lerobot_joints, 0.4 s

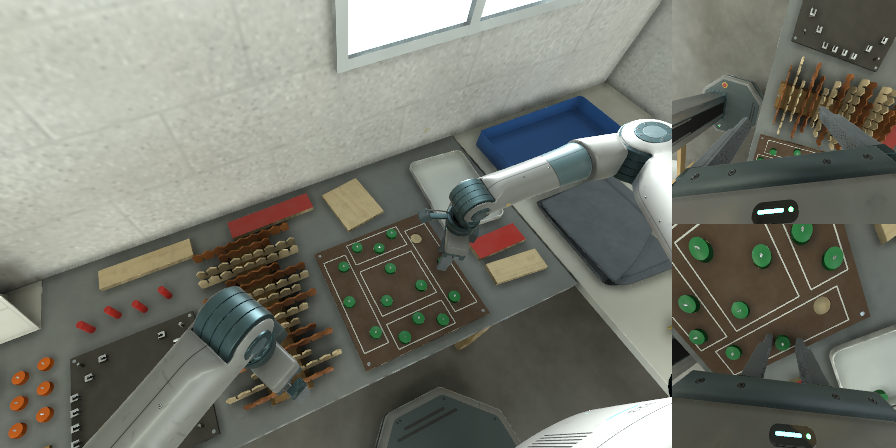R joints 88 32 -100 115 -97 80 31, 524 -117 32, 0 0 -100, 79 -61 0, 42. L joints 113 73 -96 135 105 -96 -3, 405 361 217, 0 0 -100, 90 43 0, 128. Torso joints 719. Base. Camera 245 292 880, 50 -19 -85, -41 -91 -3
{"right_j1.pos": 87.7, "right_j2.pos": 32.4, "right_j3.pos": -100.4, "right_j4.pos": 114.8, "right_j5.pos": -96.9, "right_j6.pos": 80.4, "right_j7.pos": 30.5, "right_grip.pos": 33, "left_j1.pos": 112.9, "left_j2.pos": 73.0, "left_j3.pos": -96.4, "left_j4.pos": 134.5, "left_j5.pos": 105.5, "left_j6.pos": -96.3, "left_j7.pos": -2.7, "left_grip.pos": 100, "t1.pos": 719.1, "forward.pos": 0.0, "left.pos": 0.0, "turn_left.pos": 0.0}

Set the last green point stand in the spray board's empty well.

{"right_j1.pos": 90.4, "right_j2.pos": 39.6, "right_j3.pos": -99.1, "right_j4.pos": 111.1, "right_j5.pos": -93.1, "right_j6.pos": 81.8, "right_j7.pos": 10.2, "right_grip.pos": 33, "left_j1.pos": 112.9, "left_j2.pos": 72.9, "left_j3.pos": -96.4, "left_j4.pos": 134.5, "left_j5.pos": 105.5, "left_j6.pos": -96.3, "left_j7.pos": -2.6, "left_grip.pos": 100, "t1.pos": 719.0, "forward.pos": 0.0, "left.pos": 0.0, "turn_left.pos": 0.0}
